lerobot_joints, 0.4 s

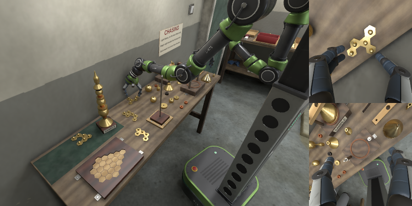R joints -4 -9 127 38 -81 115, 474 -122 213, 32 6 -95, -32 -93 -17, 126, tips 0 -75 146, 12 74 147, -12 74 147. L joints 10 26 58 -35 -60 -119, 644 380 47, 0 1 -100, 50 87 1, 73, tips 0 46 146, 12 -45 147, -12 -45 147. Torso joints 682. Base. Camera -238 851 736, 63 -48 -61, -59 -81 2
{"right_j1.pos": -3.8, "right_j2.pos": -9.1, "right_j3.pos": 126.8, "right_j4.pos": 38.2, "right_j5.pos": -81.4, "right_j6.pos": 115.0, "right_grip.pos": 100, "right_thumb_x.pos": 0.0, "right_thumb_y.pos": -74.9, "right_thumb_z.pos": 145.6, "right_index_x.pos": 11.5, "right_index_y.pos": 73.6, "right_index_z.pos": 146.7, "right_middle_x.pos": -11.5, "right_middle_y.pos": 73.6, "right_middle_z.pos": 146.7, "left_j1.pos": 10.4, "left_j2.pos": 26.1, "left_j3.pos": 58.0, "left_j4.pos": -34.6, "left_j5.pos": -60.4, "left_j6.pos": -119.3, "left_grip.pos": 58, "left_thumb_x.pos": 0.0, "left_thumb_y.pos": 45.8, "left_thumb_z.pos": 145.7, "left_index_x.pos": 11.5, "left_index_y.pos": -44.8, "left_index_z.pos": 146.9, "left_middle_x.pos": -11.5, "left_middle_y.pos": -44.8, "left_middle_z.pos": 146.9, "t1.pos": 682.0, "forward.pos": 0.0, "left.pos": 0.0, "turn_left.pos": 0.0}

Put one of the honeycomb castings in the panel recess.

{"right_j1.pos": -3.8, "right_j2.pos": -9.2, "right_j3.pos": 126.9, "right_j4.pos": 38.2, "right_j5.pos": -81.4, "right_j6.pos": 115.1, "right_grip.pos": 100, "right_thumb_x.pos": 0.0, "right_thumb_y.pos": -74.8, "right_thumb_z.pos": 145.6, "right_index_x.pos": 11.5, "right_index_y.pos": 73.6, "right_index_z.pos": 146.8, "right_middle_x.pos": -11.5, "right_middle_y.pos": 73.6, "right_middle_z.pos": 146.8, "left_j1.pos": 9.5, "left_j2.pos": 25.2, "left_j3.pos": 59.7, "left_j4.pos": -34.3, "left_j5.pos": -61.7, "left_j6.pos": -119.5, "left_grip.pos": 59, "left_thumb_x.pos": 0.0, "left_thumb_y.pos": 46.3, "left_thumb_z.pos": 145.1, "left_index_x.pos": 11.5, "left_index_y.pos": -45.2, "left_index_z.pos": 146.9, "left_middle_x.pos": -11.5, "left_middle_y.pos": -45.2, "left_middle_z.pos": 146.9, "t1.pos": 682.0, "forward.pos": 0.1, "left.pos": 0.0, "turn_left.pos": 0.0}
